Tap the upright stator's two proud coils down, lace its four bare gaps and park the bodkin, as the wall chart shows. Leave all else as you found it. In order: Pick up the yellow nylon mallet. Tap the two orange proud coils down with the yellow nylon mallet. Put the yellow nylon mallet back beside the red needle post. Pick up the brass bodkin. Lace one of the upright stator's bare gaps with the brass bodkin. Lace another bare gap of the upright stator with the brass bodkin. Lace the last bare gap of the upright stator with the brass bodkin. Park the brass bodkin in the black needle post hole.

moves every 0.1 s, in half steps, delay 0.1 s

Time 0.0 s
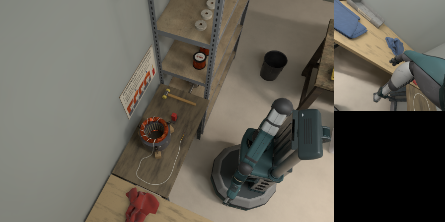C563 R568893313500600499441500419096t515488623i521606624m504606625e624791398

hold
Rm500498500
Ri498500500m500481499
Ri496500500m500456485
Ri495500500m501444462
Rm502457456
Ri498500500m502481468
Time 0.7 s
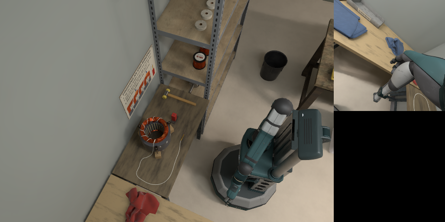C563 R568893313500600499441500419076t515488623i517605624m505554601e624791398

hold
Rm501498493
Rt500501500i499499500m500500495
R479486526503512495500t500511501i499489501m500500496
R447466563508532487500t500514501
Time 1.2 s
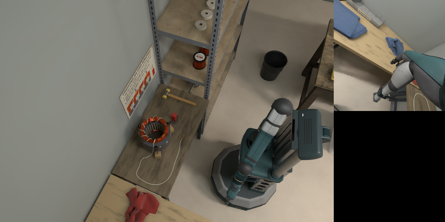C563 R568893313501600500441500420070t515489623i515604624m506543575e624791398

R423452592512544484500t500515501i500485501
R414450604513546481500t500513500i500487500
R414458610512546484500t500513500i500487500
R416466616509542489500t500507500i500494500
R417474621505540496500t500511500i501491500m500500499
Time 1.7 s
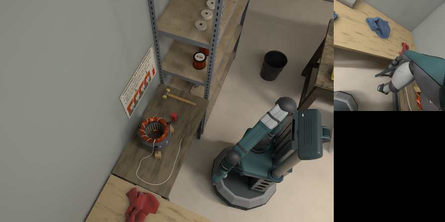C563 R550882336516599505416517448037t515510624i515582625m506544574e629792400

R420478623504538501500t500503500i500496500m499500500
R421480627503538501500t500503500m499500500
R422480630503538501500t500505499i500493499m500500499
R424482634504536501500t501516497i502483497m501500497
R426484635506534498500t500504500i500495500m501500500
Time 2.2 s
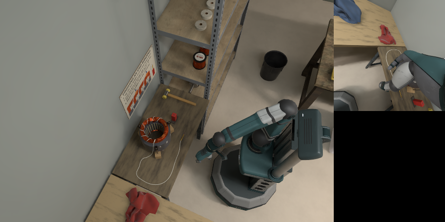C563 R531877364519598501404518479026t515518624i515574625m506544573e629791396

R427488637506532498500t499495501i499506501
R431490638504530499500
R434492641504528499500
R437496642504526499500t500498500
R452498610504518501500i500501500
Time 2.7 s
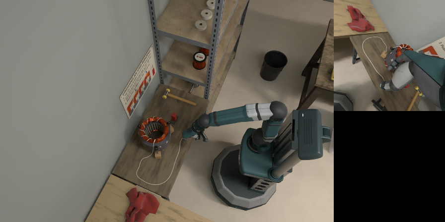C563 R513874396521598499402521506028t514517625i515576625m507544574e617791393

R477500560503508501500
R497498522
hold
hold
hold
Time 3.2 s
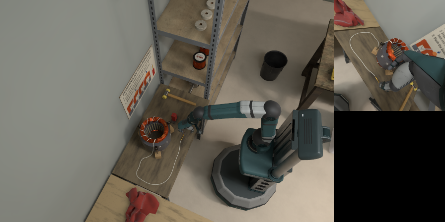C563 R508874406521598499403521512029t515517624i515577625m507544574e610792395

hold
R501500504
hold
hold
hold
R507504535492526502500t500502500i500499500
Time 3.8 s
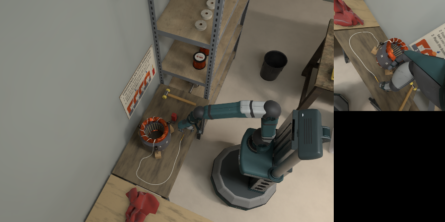C563 R508874407521598499403521512029t515517624i515577625m507544574e610792395

R515508571485552507500t501506499i501494499m500500499
R521514590484562509500t500501500i500499500m500500501
R524520593484562509500t501507499i501494499m500500499
R525530595484562509500t500499500i500501500m500500501
R525536597485562511500
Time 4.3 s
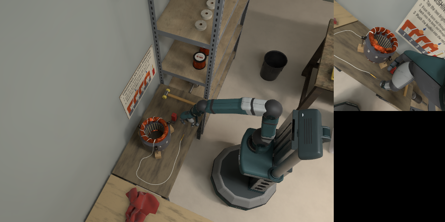C563 R511877421512598482414519546023t515520624i515574625m507543574e612792396

R525540597487558513500
R528544598488558514500
R528548598488558514500
R528552600488556514500
R530556600488556516500
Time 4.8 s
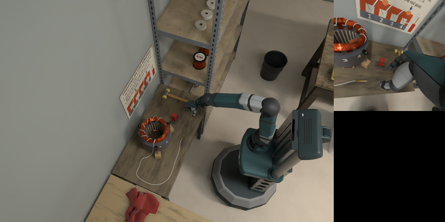C563 R516887444488594469446520582024t515519624i515574625m507544574e609792400

R530558598488554516500
R530566598491554518500
R530578598492552520500
R532590597492550520500
R532598597492550520500
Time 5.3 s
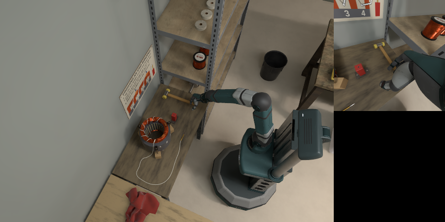C563 R520903468459587472486525596024t515519624i515574625m507544574e601795411

R530606600494548521500
R528604594496544520500
R522570560498528513500
R514528525500512506500
hold
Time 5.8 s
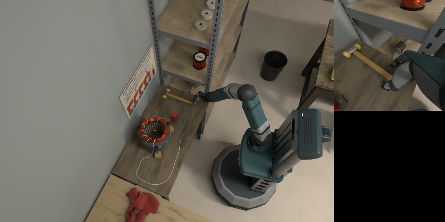C563 R525926489438577485517531593024t515519624i515574625m507544574e589806430

hold
hold
R501500502
R501508502501500502500
R501522504503502503500
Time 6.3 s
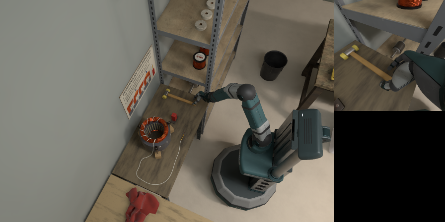C563 R526927490437577487518531593024t515519624i515574625m507544574e589807431

R501532504503502503500
R501534504503502503500
R501534502
R501534502
R500528500
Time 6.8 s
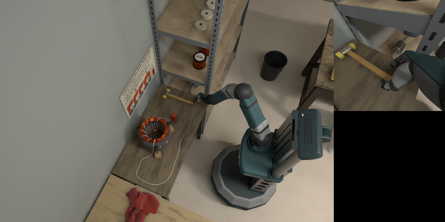C563 R526934491435576489519529594024t515519624i515574625m507544574e586811435

hold
hold
Ri499501501
hold
Rt500504500i499497500
R500502500i500495500
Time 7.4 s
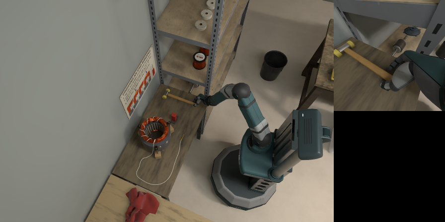C563 R526937491435576489519529594024t515519624i515573625m507544574e584813437

Ri500495500
Rt500503500i500496500
Rt500503500i500495500
Rt500503500i500495500
Rt500503500i500495500
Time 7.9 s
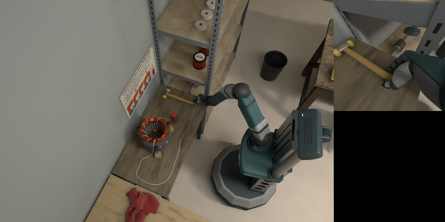C563 R526937491435576489519529594015t515525624i515567625m507544574e584813437

Rt500503500i500495500
Rt500503501i499500500
Rt500501500i500496499
Rt501508498i502490497m500500498
Rt500511497i502486496m500500497
Rt500508497i501491497m500500497
Rt500510497i502490497m500500497
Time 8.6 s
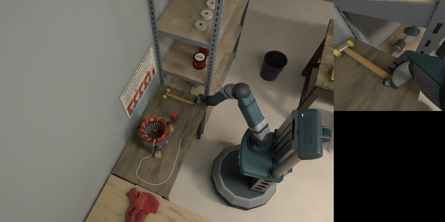C563 R526937491435576489519529594010t516528624i516562625m507544573e584813437

Rm500500497
Rt500511498i502489497m500500497
Rt500512497i502487496m500500497
R514498491499498498500t499512497i502486495m500500497
R541494478499496492500t499507498i501490497m500500497
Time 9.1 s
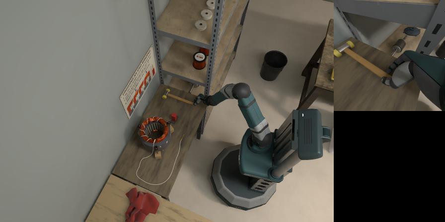C563 R526937492435575489519529594003t518533623i516558624m507544568e584813437

R563492469498496488500t498510497i501489496m500500497
R573492466498496486500t499512497m500501498
R573496466496496487500t499514496i502488496
R573498466498496486500t500515495i502487495m500501499
R573498466498494486500t500516495i503485495m500500499
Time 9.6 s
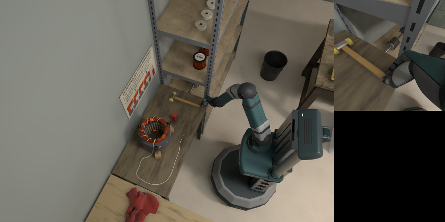C563 R541936484443581486519529594003t517532624i516557624m507545565e591807433

R573498466498494486500
R575498465496496487500
R575498465496496487500
R573498466493496483500
R572500468483494480500
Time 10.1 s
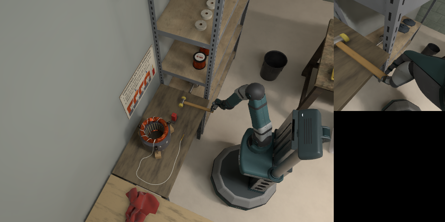C563 R561936475453587483519529594003t518532624i518556625m507545564e600801428

R567506472479494480500
R560518476479496481500t500518494m500500499
R543522482486496488500
R522514491
hold
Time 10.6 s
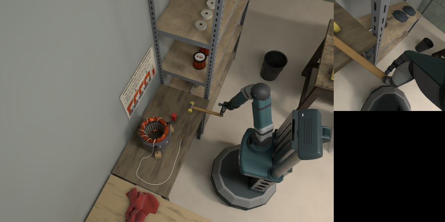C563 R576939468467589469521539590003t517532624i518555624m507545563e605800427

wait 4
R499500498
hold
Rt503519493i501488495
hold
hold
Rt501510497i500494498
Rt499500500i501500500
Rt500498500i500502500
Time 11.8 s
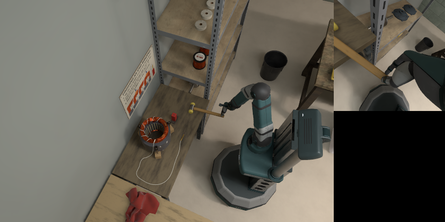C563 R577939468468589468521539590003t517532624i517555624m507545563e605800427

Rt500496500i500504500
Rt500490500i499513501m500499503
Rt499487500i498519501m500499506
R500502500
Rm499500506
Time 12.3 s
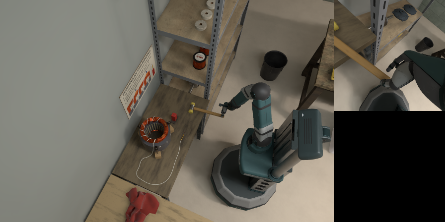C563 R577939468468589468520539590021t516521624i517570626m507544567e605800427

R500500500m499500506
Ri499501500
Ri499501500m500500503
hold
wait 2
R500488500497500499500
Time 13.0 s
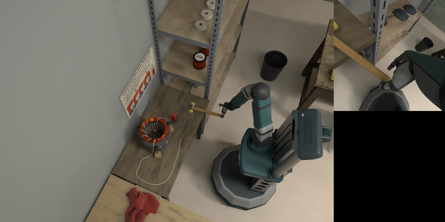C563 R577939468468589468520540590028t515517624i515576625m506543574e605800428

R500468500
R495462504497502499500
R489476510498504501500
R473490521494506500500
R460496532489508499500
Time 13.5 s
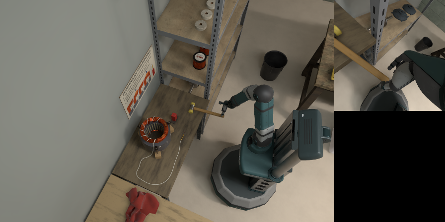C563 R577933468468589467522541589028t515517624i515576625m506543574e607797423

R448498542485512499500
R436500550482518497500
R445500543484516497500
R469500523
hold
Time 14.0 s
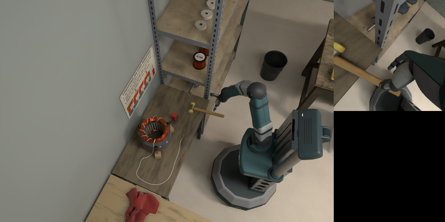C563 R563933478465584459532552579028t515517624i515576625m506543574e601802430

hold
R498500501500500500500
R498500501
hold
Ri500502500m500500501
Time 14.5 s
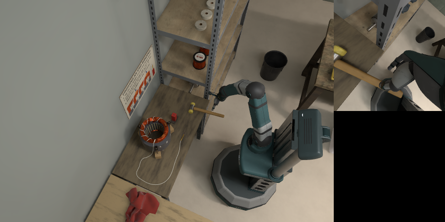C563 R562933479465584459533552579028t515517624i515576625m506543574e600803431

Rt500493501i501509501m499501511
Rt499483501i502516501m499510532
Rt500475499i504522500m498538547
Rt500477498i503517499m499560539
Ri502511498m499553519
Ri503506498m500527502
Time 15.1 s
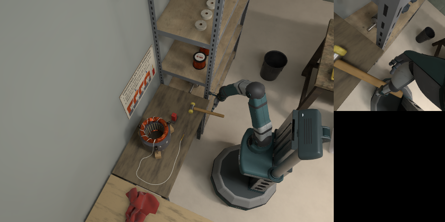C563 R562933479465584459533552579078t515494624i518600626m505575622e600803431

Rm500511499
hold
hold
hold
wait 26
R488518483500492500500
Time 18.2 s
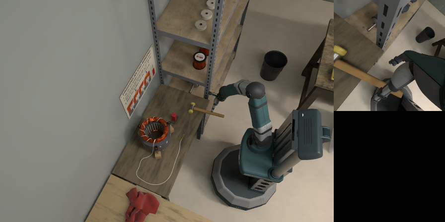C563 R562933479465584459533552579096t515488623i521601626m504606625e600803431

R477534468502486499500
R472546461502484499500
R474546464503486501500
R476548464501490502500
R476548464
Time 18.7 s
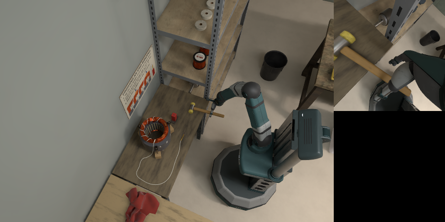C563 R558941472470585456524551582096t515488623i521601626m504606625e594806433

R479550467
R481550473501498502500
R488532483
R496512493500500500500
hold
